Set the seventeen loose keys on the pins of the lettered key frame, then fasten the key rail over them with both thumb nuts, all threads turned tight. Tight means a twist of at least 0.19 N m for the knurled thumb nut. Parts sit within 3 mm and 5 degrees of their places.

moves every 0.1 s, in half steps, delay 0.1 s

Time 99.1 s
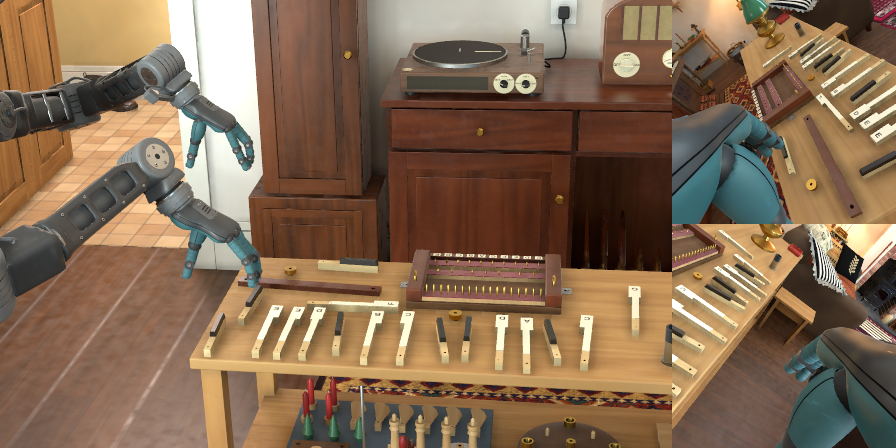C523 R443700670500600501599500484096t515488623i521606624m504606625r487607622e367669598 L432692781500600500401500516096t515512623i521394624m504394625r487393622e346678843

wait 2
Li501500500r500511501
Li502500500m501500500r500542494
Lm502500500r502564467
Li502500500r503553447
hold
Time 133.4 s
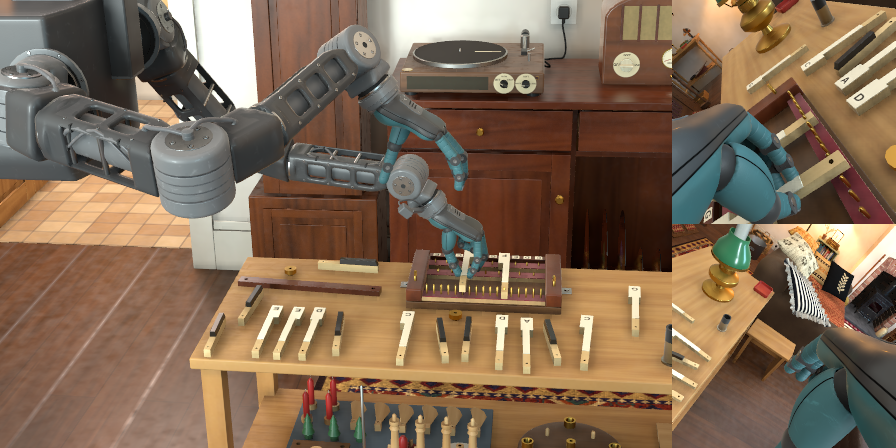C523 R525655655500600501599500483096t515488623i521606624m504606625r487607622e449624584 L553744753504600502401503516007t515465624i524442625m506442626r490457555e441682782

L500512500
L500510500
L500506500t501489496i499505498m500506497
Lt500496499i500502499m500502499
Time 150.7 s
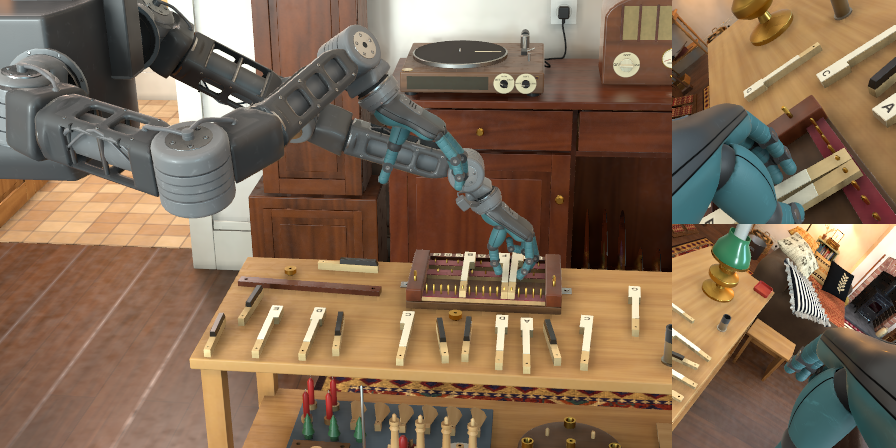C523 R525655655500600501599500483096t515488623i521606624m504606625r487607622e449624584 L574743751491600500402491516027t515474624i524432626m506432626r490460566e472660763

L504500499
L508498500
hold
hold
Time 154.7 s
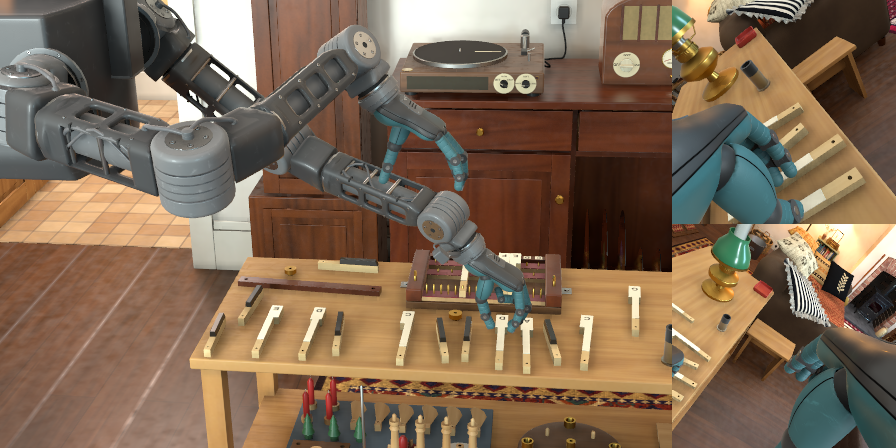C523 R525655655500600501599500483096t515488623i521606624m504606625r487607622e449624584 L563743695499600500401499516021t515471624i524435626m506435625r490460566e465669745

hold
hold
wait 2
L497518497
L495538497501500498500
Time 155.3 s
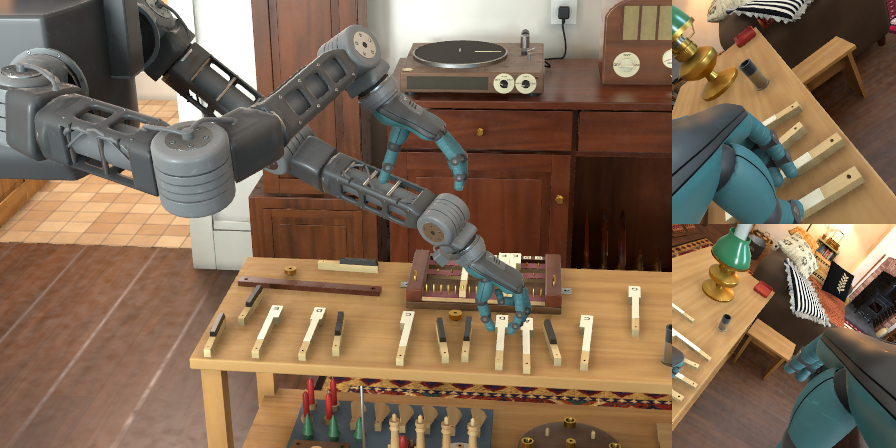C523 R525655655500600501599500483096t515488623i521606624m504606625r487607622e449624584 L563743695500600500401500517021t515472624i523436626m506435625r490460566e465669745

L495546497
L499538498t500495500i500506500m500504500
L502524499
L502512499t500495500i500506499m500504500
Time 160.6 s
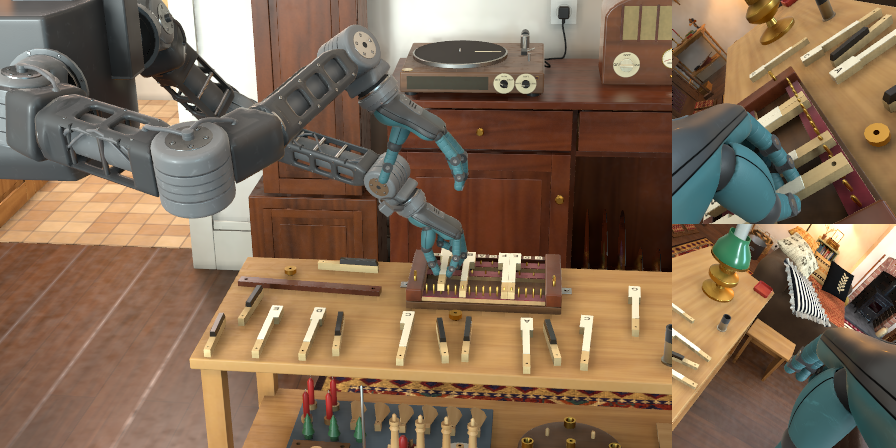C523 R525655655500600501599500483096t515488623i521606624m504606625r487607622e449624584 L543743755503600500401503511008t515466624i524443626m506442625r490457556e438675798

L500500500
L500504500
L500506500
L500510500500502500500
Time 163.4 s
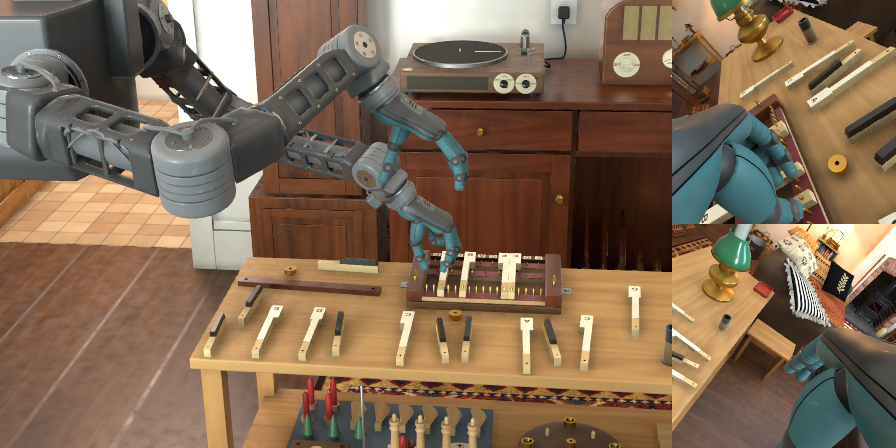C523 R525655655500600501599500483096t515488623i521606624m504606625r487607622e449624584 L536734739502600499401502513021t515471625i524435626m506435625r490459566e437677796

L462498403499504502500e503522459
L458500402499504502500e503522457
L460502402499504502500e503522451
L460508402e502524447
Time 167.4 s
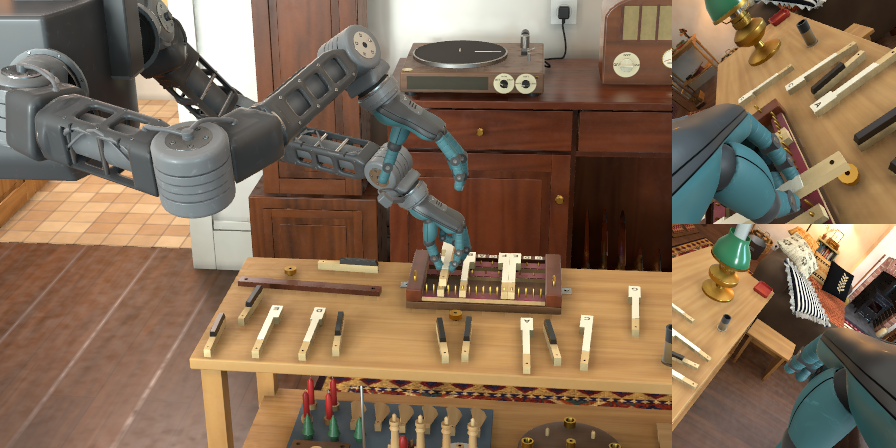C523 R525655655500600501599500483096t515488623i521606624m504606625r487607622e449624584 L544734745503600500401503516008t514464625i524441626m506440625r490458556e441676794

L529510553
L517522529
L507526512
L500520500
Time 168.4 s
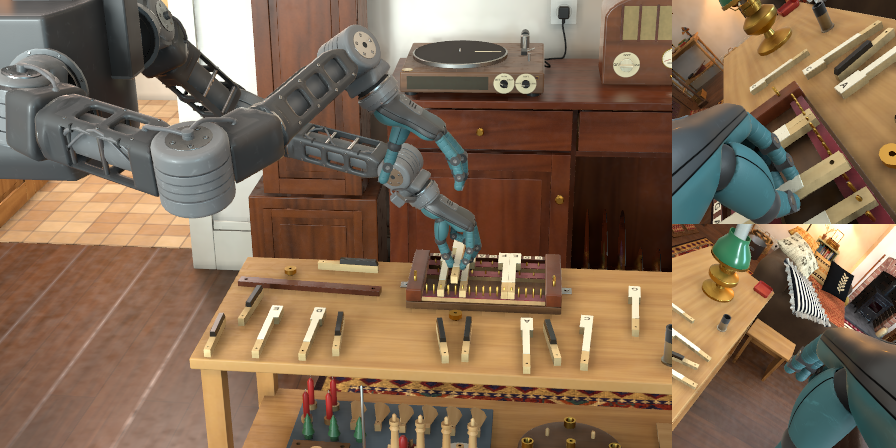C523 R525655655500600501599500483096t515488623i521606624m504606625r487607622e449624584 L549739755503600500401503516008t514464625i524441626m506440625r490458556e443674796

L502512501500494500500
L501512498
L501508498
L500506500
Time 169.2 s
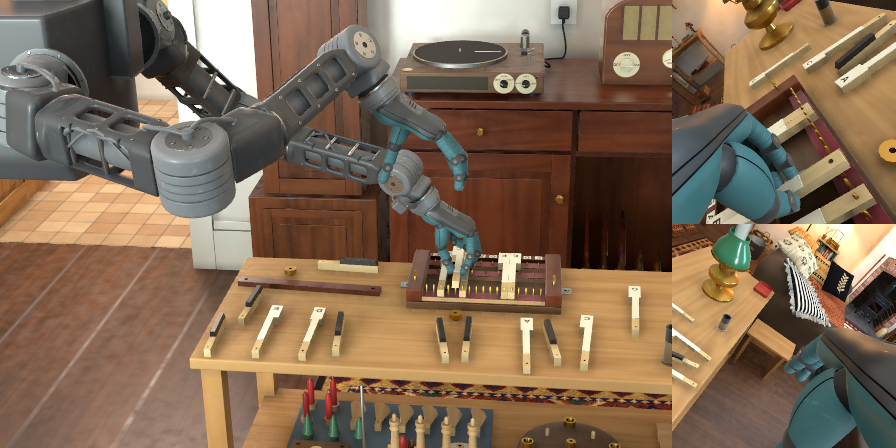C523 R525655655500600501599500483096t515488623i521606624m504606625r487607622e449624584 L549742754503600499401503514008t514464625i524441626m506440625r490458556e443675794

hold
hold
L499500502498498501500
L499500502495498503500
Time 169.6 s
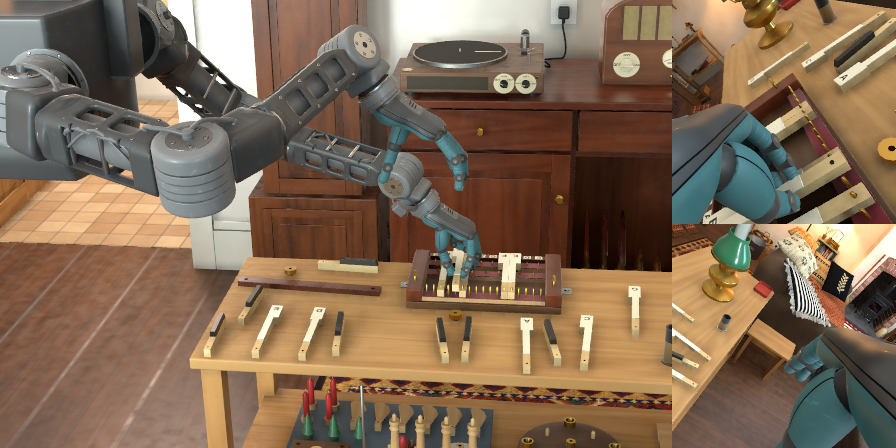C523 R525655655500600501599500483096t515488623i521606624m504606625r487607622e449624584 L549743754503600500401503514008t514464625i524441626m506440625r490458556e443675794

L499500502493498502500
L499500502492500500500
L499502502492500500500
Lt502489497i499507498m500506498r500499500
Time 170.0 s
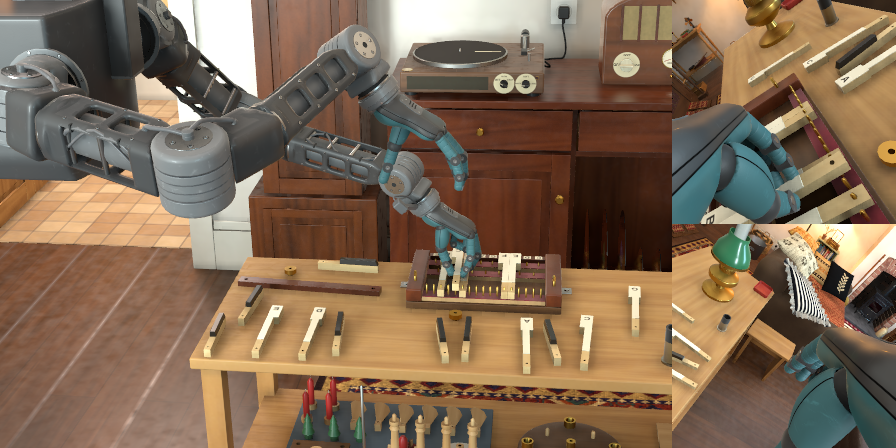C523 R525655655500600501599500483096t515488623i521606624m504606625r487607622e449624584 L549743754502600495401503512008t514464625i524441626m506440625r490458556e443674794

L499502502498500501500t500496499i500502499m500502499r500499500
Lt500501500i500499500m500499500r500501500
Lt500503500i500496500m500496500r500501500
Lt500504499i500495500m500494500
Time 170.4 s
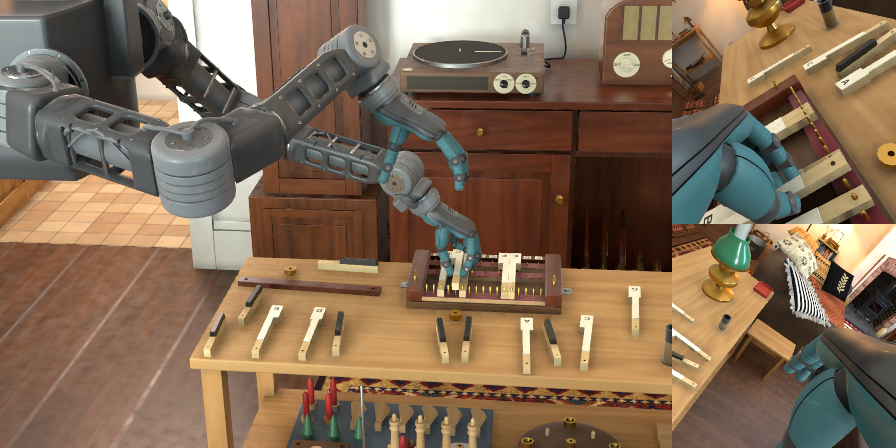C523 R525655655500600501599500483096t515488623i521606624m504606625r487607622e449624584 L549743755502600492401503513010t514466625i524441626m506440625r490457556e443674795

L500500500i500495500
Lm500496501
Lt500501500i500497500m500497501
Li500499500
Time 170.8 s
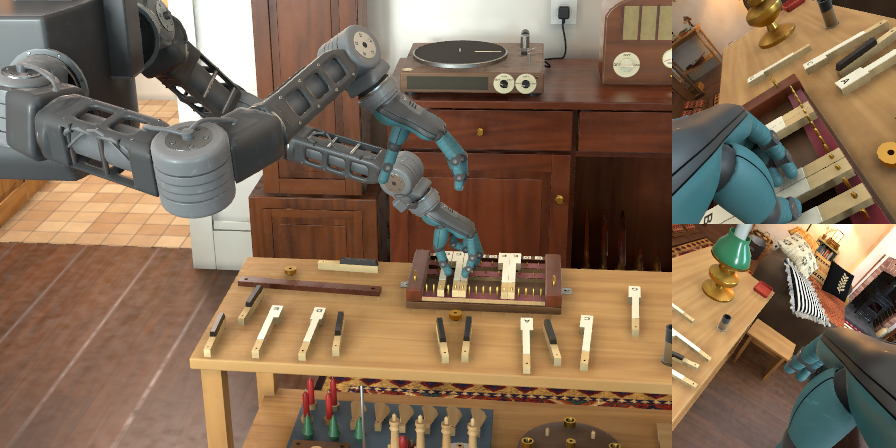C523 R525655655500600501599500483096t515488623i521606624m504606625r487607622e449624584 L549743755501600492401502512019t514469624i524435626m506435625r490458556e443674795

Li500501500
Li500501500
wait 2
L498480499
L491460495t500503500i500499500m500497501r500501502
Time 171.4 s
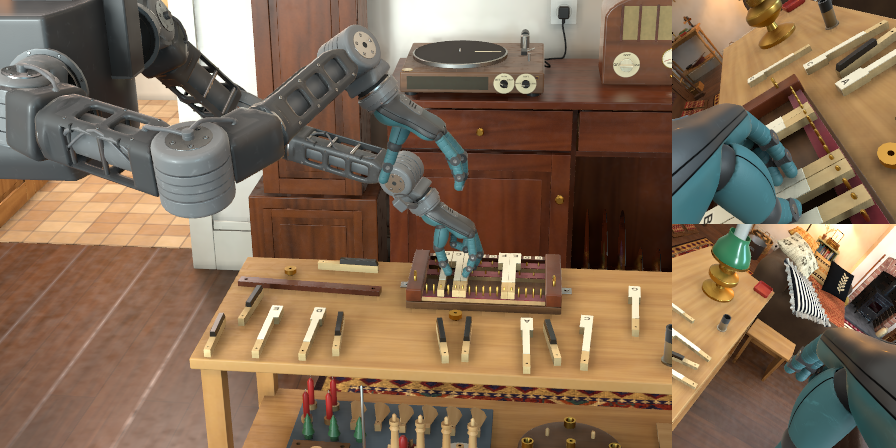C523 R525655655500600501599500483096t515488623i521606624m504606625r487607622e449624584 L549743755501600492401502512020t514470624i524436626m506434625r490458556e443674795

L463452484t501502500m500500501r500501505
L430458469502500501500m500502500r500500506
L404478456r500501506
L397492452502502501500i500501500r500501505
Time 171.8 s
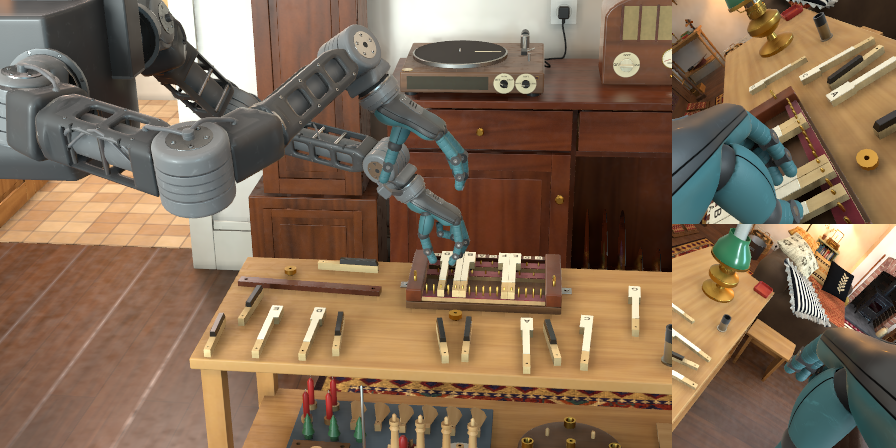C523 R525655655500600501599500483096t515488623i521606624m504606625r487607622e449624584 L539734750502600493401503512022t515472624i524435626m506434626r490459561e437673800

L395500451501502502500
L395500453501502502500r500500502
L395500453
L395500451502500501500r500500501e450506509
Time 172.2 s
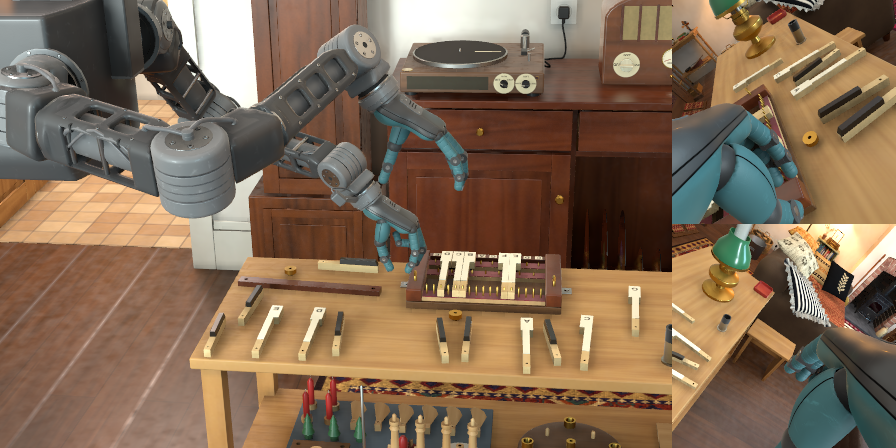C523 R525655655500600501599500483096t515488623i521606624m504606625r487607622e449624584 L515733739501600495401502513021t515471624i524436626m506435625r490460565e422675806

L395500451504500501500
L395500451
L395500451501502502500
L395500453501502502500
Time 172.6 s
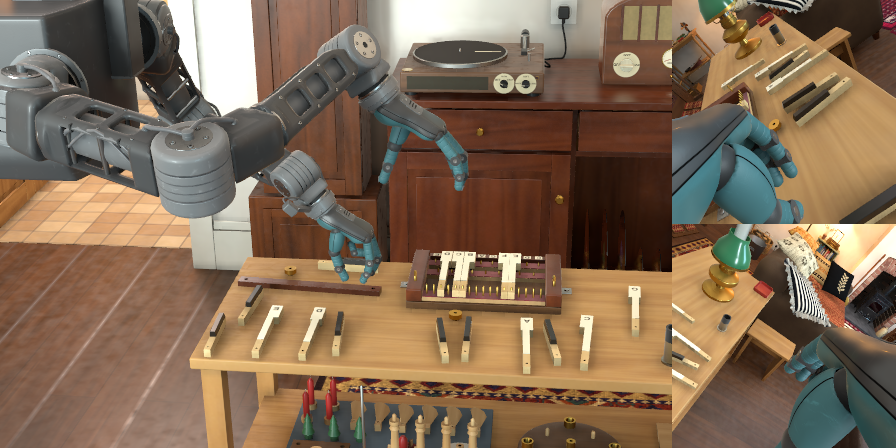C523 R525655655500600501599500483096t515488623i521606624m504606625r487607622e449624584 L496733731501600497401502513021t515472624i524436626m506435625r490460566e414677806

L395500453
L395500451504500501500
L395500451e449512480
L399504452e451510481
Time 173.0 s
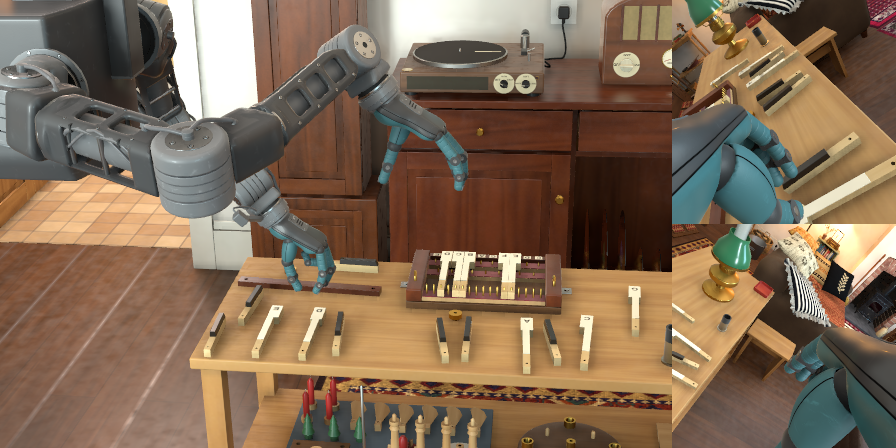C523 R525655655500600501599500483096t515488623i521606624m504606625r487607622e449624584 L474733721500600499401501514021t515472624i524436626m506435625r490460566e402679804

L406520458502502501500
L419538464
L447546473
L476542487
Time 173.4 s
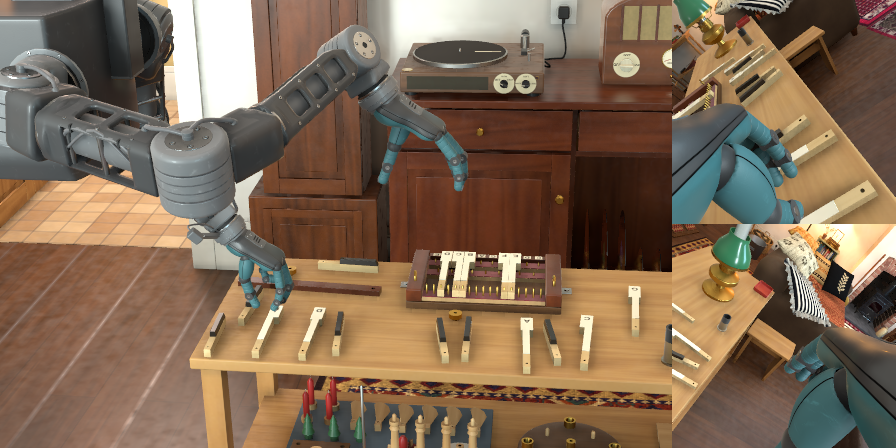C523 R525655655500600501599500483096t515488623i521606624m504606625r487607622e449624584 L455738713500600500401500515021t515472624i524436626m506435625r490460566e392681800

L494524498
hold
L500502500
hold
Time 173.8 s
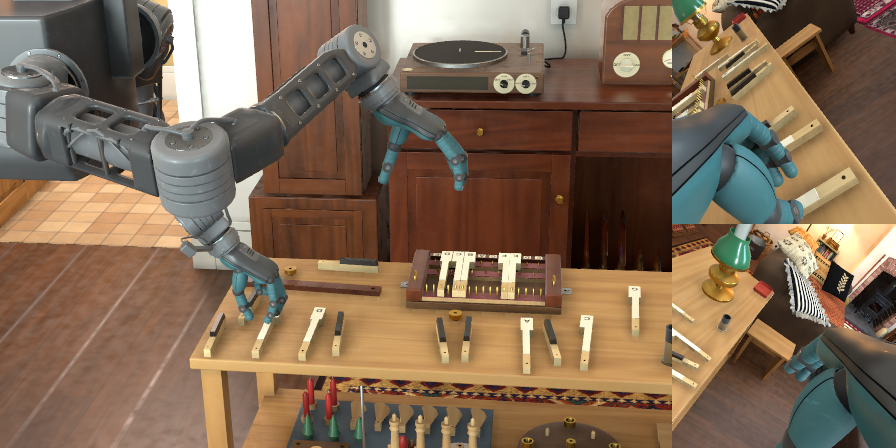C523 R525655655500600501599500483096t515488623i521606624m504606625r487607622e449624584 L454743712500600500401500515021t515472624i524436626m506435625r490460566e390682798

L502504501
L502520501
L503538503
L502544501499500502500
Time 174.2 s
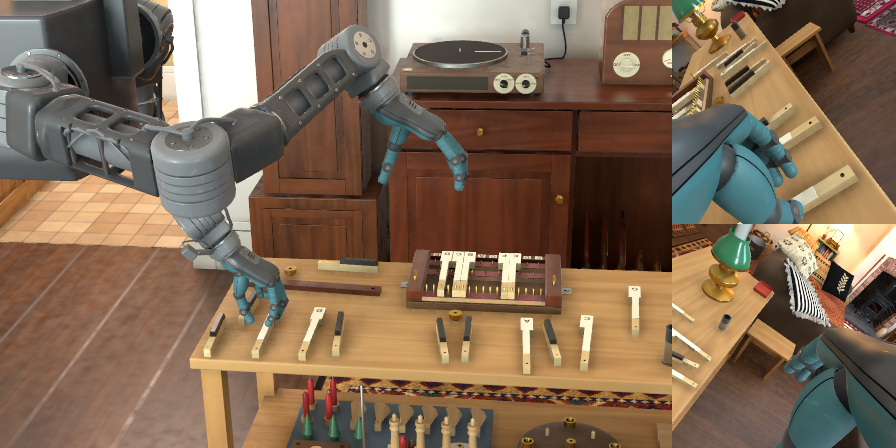C523 R525655655500600501599500483096t515488623i521606624m504606625r487607622e449624584 L454745712500600500401500515021t515472624i524436626m506435625r490460566e390682797

L502540501t500495500i500506500m500505500
L500528500
L500514500t500495500i500506500m500505500
Lt500495500i500507500m500505500
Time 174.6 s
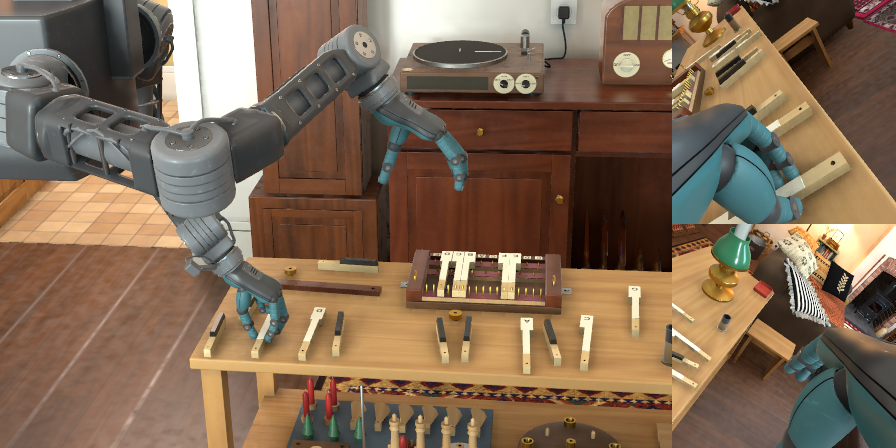C523 R525655655500600501599500483096t515488623i521606624m504606625r487607622e449624584 L454753712499600500401499515013t515468624i524440626m506439625r490460566e390683796

Lt500498500i500502500m500505500
Li499503499m500501500
Lt501493498i499504498m500502499r500500499
Lt501487495i499507497m500504497r500500497
Lt502484494i499508497m500506496
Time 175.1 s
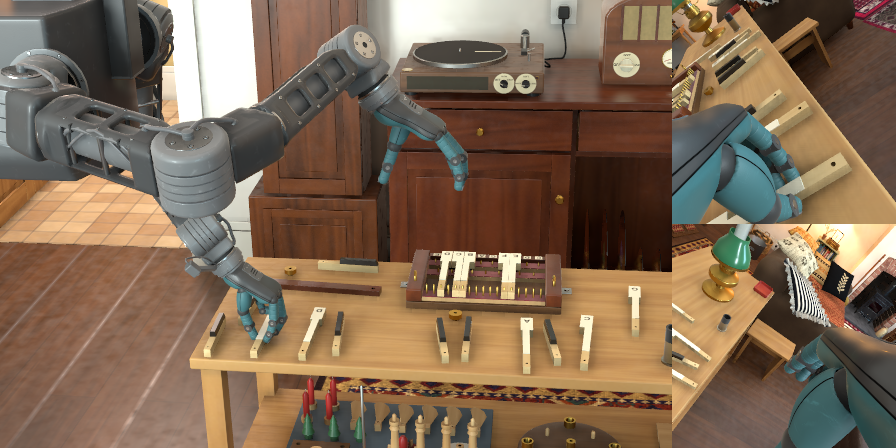C523 R525655655500600501599500483096t515488623i521606624m504606625r487607622e449624584 L454753712499600500401499515009t515467625i524442626m506442626r490460566e390683796

L500496500t501485495i498508497r500500497
L500480500i498508497m499507497r500500497e507498506
L502458501e508494510
L514430508r500500497e512490518
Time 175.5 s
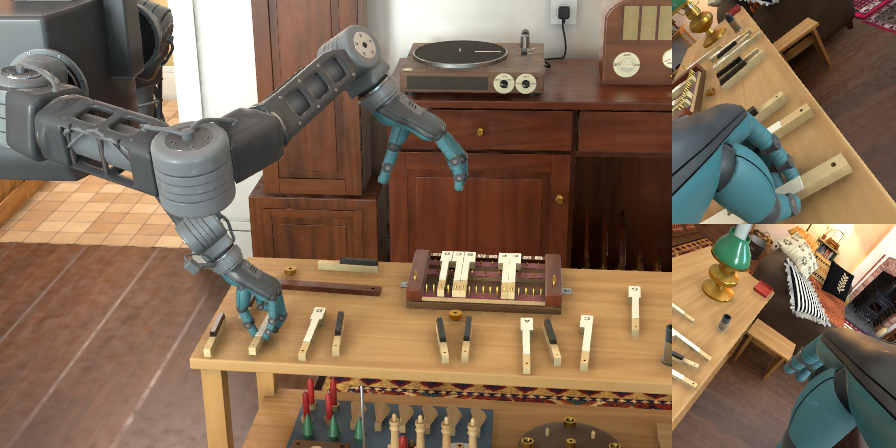C523 R525655655500600501599500483096t515488623i521606624m504606625r487607622e449624584 L454750712499600500401499515008t515466624i524443626m506442625r490460562e390683796

L529416516e517488521
L554428531502500499500t502485495r500499497e533488525
L577452544e546486529
L592476552e552484531
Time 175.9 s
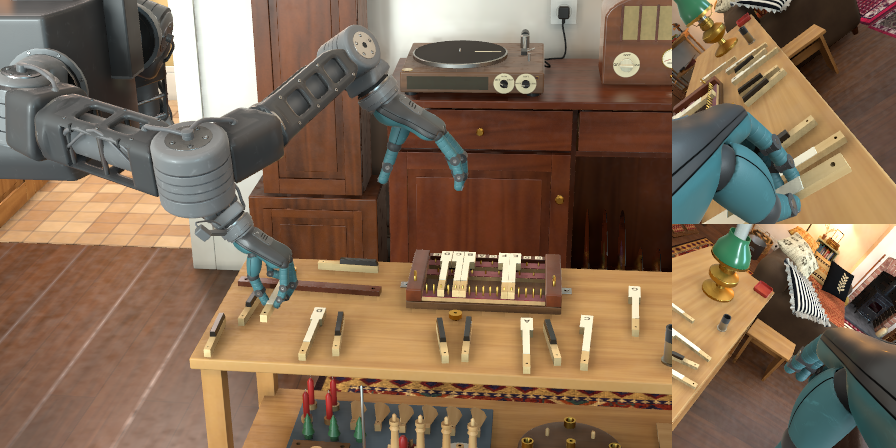C523 R525655655500600501599500483096t515488623i521606624m504606625r487607622e449624584 L462736717500600500401500515008t515466624i524443625m506442625r490459559e394681801

L598492553r500499498e552482529
L599500556499500498500e551482524
L599500554
L599500556r500499499
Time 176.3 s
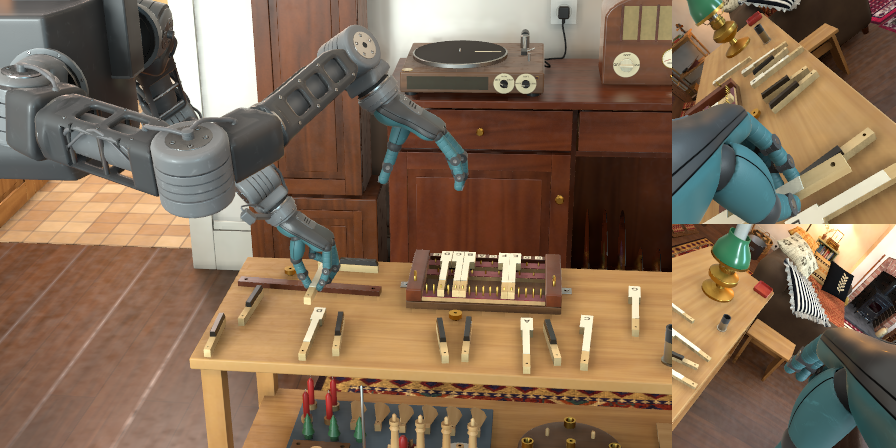C523 R525655655500600501599500483096t515488623i521606624m504606625r487607622e449624584 L482734728501600500401501515008t515466624i524443625m506442625r490458556e405677806

L599500556501500498500
L599500556
L599500556
L599500556501500498500
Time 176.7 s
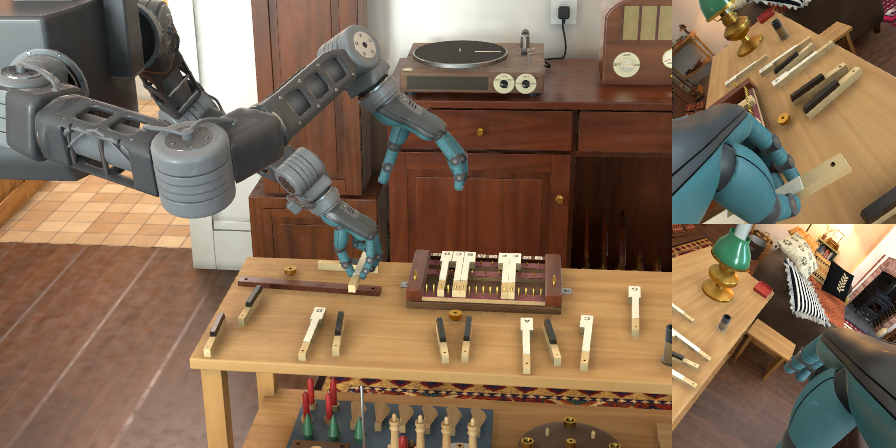C523 R525655655500600501599500483096t515488623i521606624m504606625r487607622e449624584 L503734739501600500401501515008t515466624i524443625m506442625r490457556e415674809

L599500554
L598500553
L596500553501500498500
L583504547
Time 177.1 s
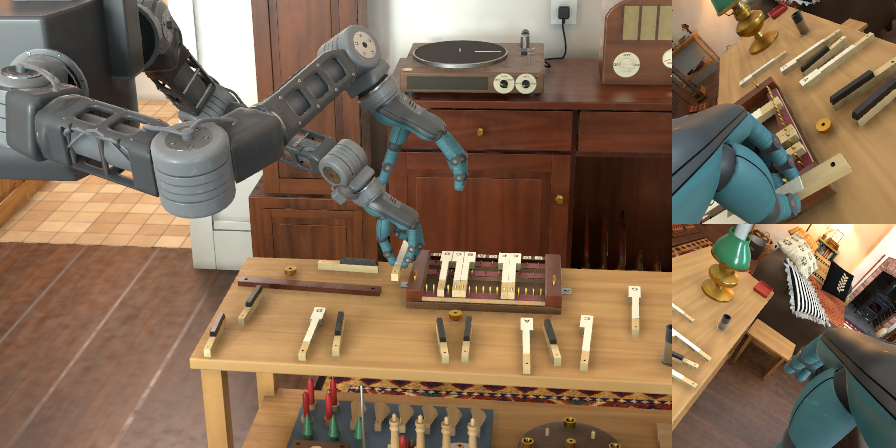C523 R525655655500600501599500483096t515488623i521606624m504606625r487607622e449624584 L524734750502600500401502515008t515466624i524443625m506442625r490457556e425672808

L565510536
L536520520
L514528508
L502522501
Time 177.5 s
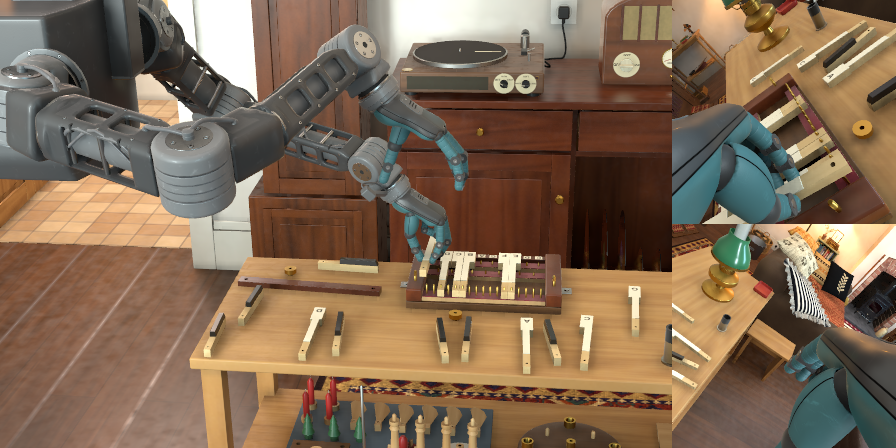C523 R526655655500600501599500483096t515488623i521606624m504606625r487607622e449624584 L535736756502600500401502515008t515466624i524443625m506442625r490457556e432672805

hold
hold
hold
L502506501500494500500
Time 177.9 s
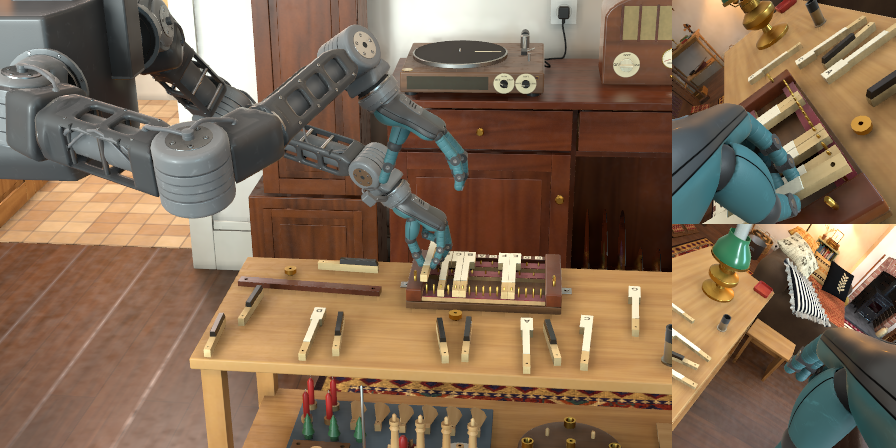C523 R525655655500600501599500483096t515488623i521606624m504606625r487607622e449624584 L535738757502600500401502515008t515466624i524443625m506442625r490457556e432672804

L504510501500490500500
L504510501e503502495
L502506501
L501504502
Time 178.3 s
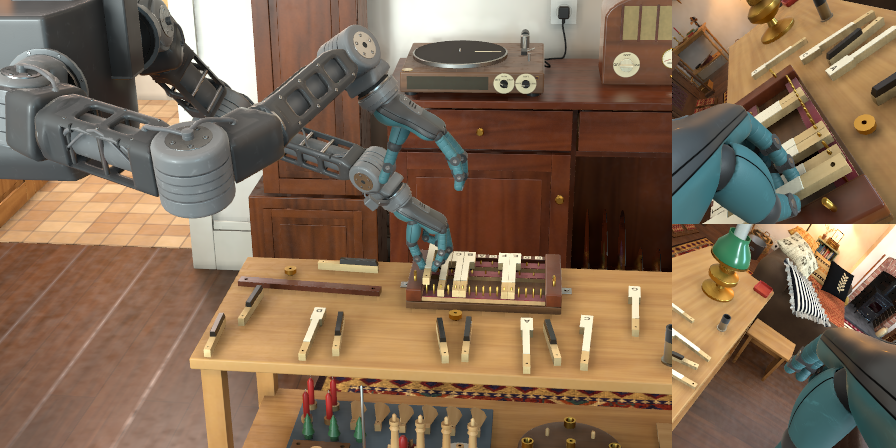C523 R525655655500600501599500483096t515488623i521606624m504606625r487607622e449624584 L536740757502600500401502511008t515466624i524443625m506442625r490457556e433674803

L500504500
L501506498
L501506498
L500508500
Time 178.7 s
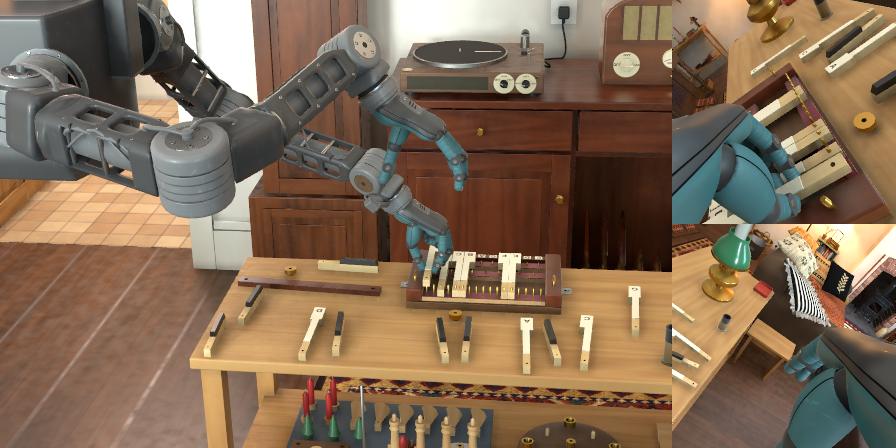C523 R525655655500600501599500483096t515488623i521606624m504606625r487607622e449624584 L536741757502600500401502511008t515466624i524443625m506442625r490457556e433673803

L500508500
Lt503485495m500507497
hold
L500500500
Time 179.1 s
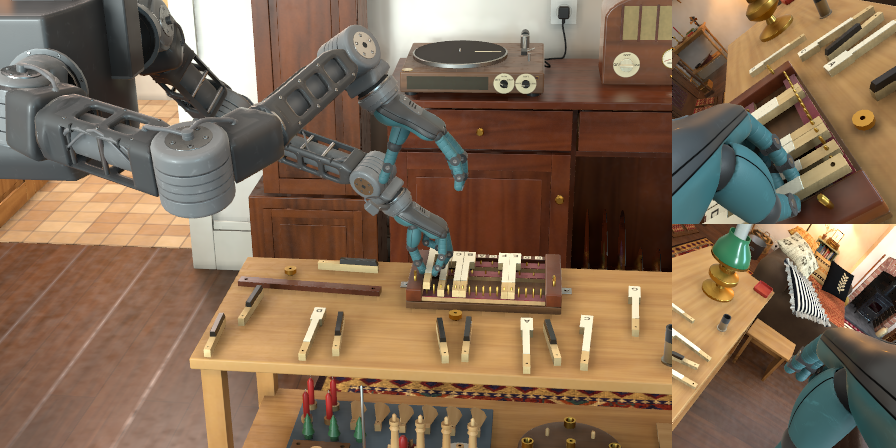C523 R525655655500600501599500483096t515488623i521606624m504606625r487607622e449624584 L536743757502600500401502511008t515466624i524443625m506442625r490457556e433674802

hold
hold
L500500500498500499500
L500500500494500500500
L501502502494500500500
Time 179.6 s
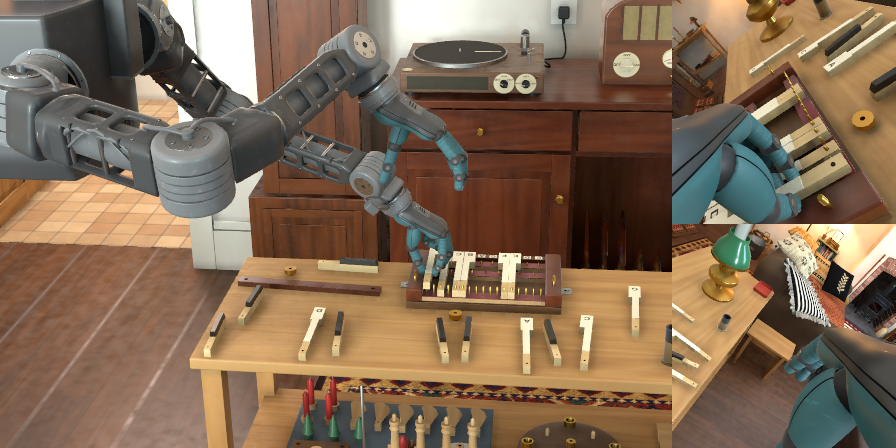C523 R525655655500600501599500483096t515488623i521606624m504606625r487607622e449624584 L536743757503600499401503511008t515466624i524443625m506442625r490457556e433674802

L501502502494500500500t502489497i499506498m500505498
Lt501496499i500502499m500502499
Lt500501500i500499500m500499500
Lt500503500i500497500m500497500
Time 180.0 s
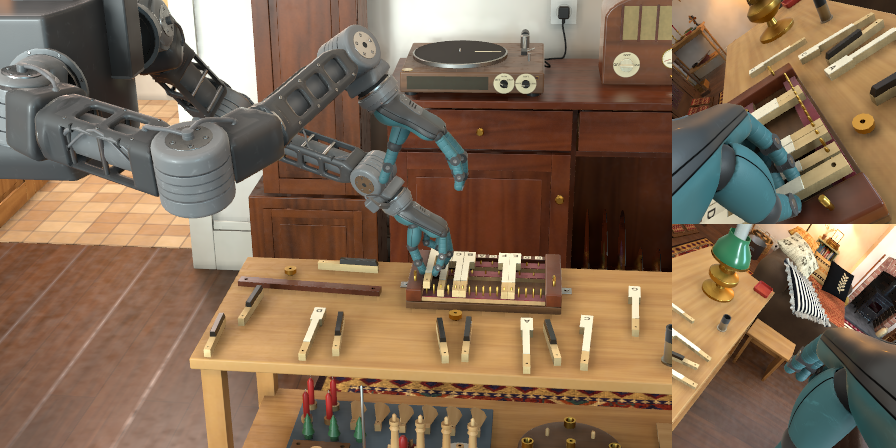C523 R525655655500600501599500483096t515488623i521606624m504606625r487607622e449624584 L536743757502600495401503511009t515466624i525443626m506442625r490457556e433673803

Lt500504500i500496500m500496500
hold
hold
Lt500503500
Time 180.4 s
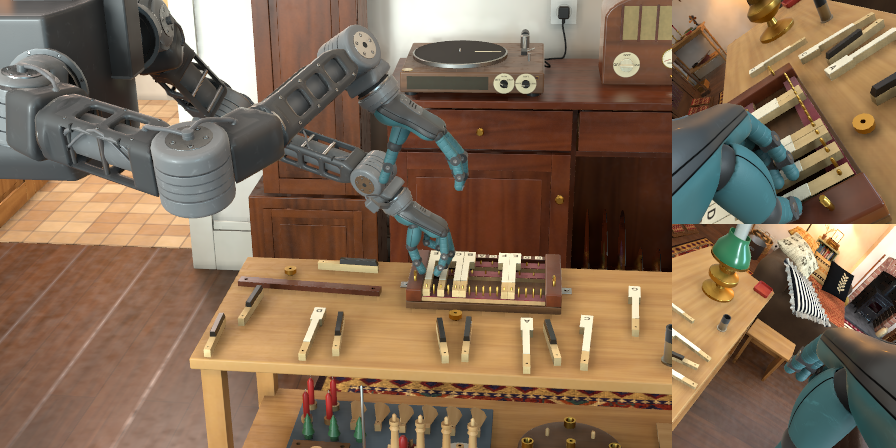C523 R525655655500600501599500483096t515488623i521606624m504606625r487607622e449624584 L536743757502600495401503511015t515469624i525439626m506438625r490457556e433674803

hold
hold
Lt500503501
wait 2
L496482499
L491462495t500504501i499497500m500498500r500501502
L471452476t500501500r500501505
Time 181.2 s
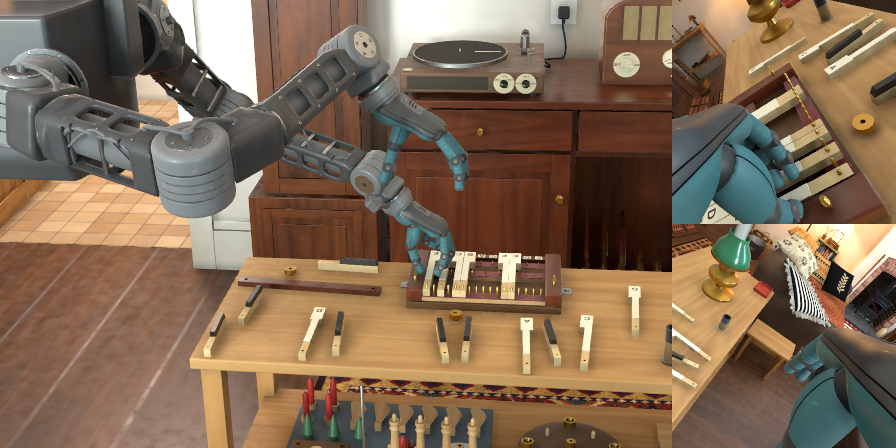C523 R525655655500600501599500483096t515488623i521606624m504606625r487607622e449624584 L536742757502600495401503511018t515471624i525438626m506437625r490457556e432673803

L444460454501502502500t500499500r500503506
L422476436r500502506
L417490432502502501500r500501505
L415498430502504501500r500500504
